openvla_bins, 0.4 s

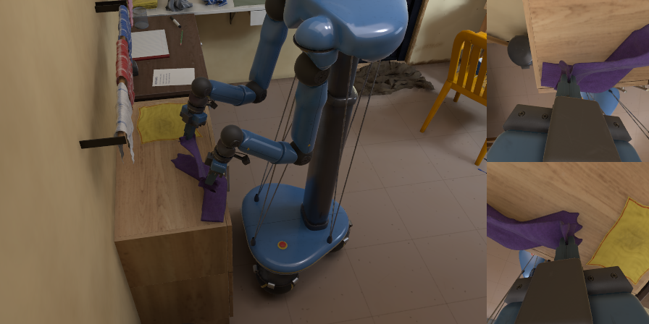R -218 -105 1789, -29 77 58, -75 -56 37, 4. L -120 65 1619, -37 67 64, 8 -67 74, 4. Base. Camera 2124, 1 -71 -71

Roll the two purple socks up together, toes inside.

163 128 130 128 122 128 3 168 126 132 129 122 128 3 128 128 128
